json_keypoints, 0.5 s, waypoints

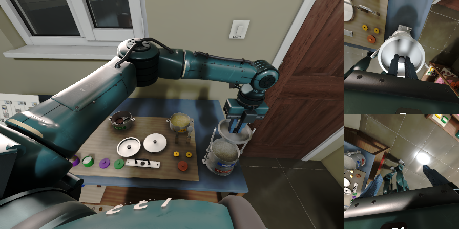R 281 -380 380, 0 1 -100, -48 -88 -1, 110. L 491 -48 241, 0 0 -100, 36 -93 0, 17. Base. Head 23 43. Camera 106 33 614, 67 29 -68, 39 -92 0
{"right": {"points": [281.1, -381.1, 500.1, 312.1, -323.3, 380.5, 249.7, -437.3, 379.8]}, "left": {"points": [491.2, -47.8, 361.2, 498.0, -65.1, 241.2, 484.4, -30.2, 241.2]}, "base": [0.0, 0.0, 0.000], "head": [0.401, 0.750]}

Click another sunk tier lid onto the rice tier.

{"right": {"points": [280.8, -381.4, 499.7, 311.8, -323.6, 380.1, 249.4, -437.6, 379.3]}, "left": {"points": [490.9, -47.2, 295.1, 494.6, -56.3, 175.1, 487.3, -37.7, 175.1]}, "base": [0.0, -0.1, 0.000], "head": [0.398, 0.749]}
